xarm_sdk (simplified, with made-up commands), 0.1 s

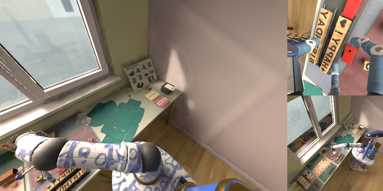R 422 384 826, -51 9 -86, 84 -16 -52, 72, tips 0 -44 147, 38 22 146, -38 22 146. Base. Head -46 44. Camera -2 92 1537, 50 -52 -69, -72 -69 0
arm.set_servo_cartesian([422.2, 384.0, 826.1, -148.9, 0.2, 79.4])
arm.set_gripper_position(433)
arm.move_thumb(0.0, -44.1, 146.7)
arm.move_index(38.2, 22.2, 146.4)
arm.move_middle(-38.2, 22.3, 146.2)
base.move(0.0, 0.0, 0.0)
head.move(-46.0, 44.0)

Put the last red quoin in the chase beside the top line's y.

arm.set_servo_cartesian([431.7, 369.4, 822.3, -144.3, 0.3, 89.4])
arm.set_gripper_position(436)
arm.move_thumb(0.0, -44.7, 146.7)
arm.move_index(38.8, 21.7, 146.3)
arm.move_middle(-38.5, 22.5, 146.3)
base.move(0.0, -0.1, 0.0)
